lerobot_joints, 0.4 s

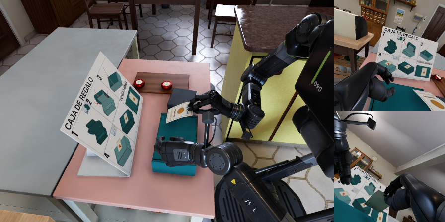R joints 16 29 -65 121 -81 -77 84, 428 -109 166, 93 -16 -33, 32 -6 94, 0, tips 15 39 123, 24 49 125, 5 50 124, -10 42 56, -22 42 51. L joints 45 35 -57 110 27 -48 97, 519 13 142, 16 -77 -61, -98 -20 0, 14, tips 15 -32 125, 24 -61 125, 6 -61 126, -10 -40 66, -21 -39 60. Torso joints 307. Base. Camera 523 415 687, -1 -70 -71, -100 3 -2
{"right_j1.pos": 15.6, "right_j2.pos": 29.2, "right_j3.pos": -64.5, "right_j4.pos": 121.0, "right_j5.pos": -81.1, "right_j6.pos": -77.4, "right_j7.pos": 84.4, "right_grip.pos": 0, "right_thumb_x.pos": 15.2, "right_thumb_y.pos": 39.2, "right_thumb_z.pos": 123.3, "right_index_x.pos": 23.8, "right_index_y.pos": 49.4, "right_index_z.pos": 124.8, "right_middle_x.pos": 5.3, "right_middle_y.pos": 50.4, "right_middle_z.pos": 124.1, "right_ring_x.pos": -10.4, "right_ring_y.pos": 41.9, "right_ring_z.pos": 56.1, "right_little_x.pos": -22.1, "right_little_y.pos": 42.2, "right_little_z.pos": 50.7, "left_j1.pos": 45.4, "left_j2.pos": 35.3, "left_j3.pos": -56.9, "left_j4.pos": 109.7, "left_j5.pos": 27.0, "left_j6.pos": -48.4, "left_j7.pos": 97.4, "left_grip.pos": 14, "left_thumb_x.pos": 15.0, "left_thumb_y.pos": -32.3, "left_thumb_z.pos": 124.5, "left_index_x.pos": 23.9, "left_index_y.pos": -60.9, "left_index_z.pos": 125.4, "left_middle_x.pos": 6.1, "left_middle_y.pos": -61.4, "left_middle_z.pos": 125.8, "left_ring_x.pos": -9.7, "left_ring_y.pos": -40.4, "left_ring_z.pos": 66.0, "left_little_x.pos": -21.4, "left_little_y.pos": -39.3, "left_little_z.pos": 59.8, "t1.pos": 306.6, "forward.pos": 0.0, "left.pos": 0.0, "turn_left.pos": 0.0}

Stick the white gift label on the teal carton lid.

{"right_j1.pos": 17.6, "right_j2.pos": 21.4, "right_j3.pos": -66.3, "right_j4.pos": 111.8, "right_j5.pos": -84.4, "right_j6.pos": -76.4, "right_j7.pos": 86.4, "right_grip.pos": 0, "right_thumb_x.pos": 16.6, "right_thumb_y.pos": 51.4, "right_thumb_z.pos": 119.1, "right_index_x.pos": 21.7, "right_index_y.pos": 42.6, "right_index_z.pos": 121.9, "right_middle_x.pos": 5.2, "right_middle_y.pos": 44.6, "right_middle_z.pos": 121.1, "right_ring_x.pos": -10.6, "right_ring_y.pos": 42.1, "right_ring_z.pos": 56.0, "right_little_x.pos": -21.7, "right_little_y.pos": 42.2, "right_little_z.pos": 50.5, "left_j1.pos": 45.4, "left_j2.pos": 35.3, "left_j3.pos": -56.9, "left_j4.pos": 109.7, "left_j5.pos": 27.0, "left_j6.pos": -48.3, "left_j7.pos": 97.4, "left_grip.pos": 15, "left_thumb_x.pos": 15.0, "left_thumb_y.pos": -32.3, "left_thumb_z.pos": 124.7, "left_index_x.pos": 24.0, "left_index_y.pos": -61.0, "left_index_z.pos": 125.4, "left_middle_x.pos": 6.6, "left_middle_y.pos": -61.8, "left_middle_z.pos": 125.1, "left_ring_x.pos": -9.7, "left_ring_y.pos": -40.4, "left_ring_z.pos": 66.1, "left_little_x.pos": -21.1, "left_little_y.pos": -39.3, "left_little_z.pos": 60.1, "t1.pos": 306.7, "forward.pos": 0.0, "left.pos": 0.0, "turn_left.pos": 0.0}
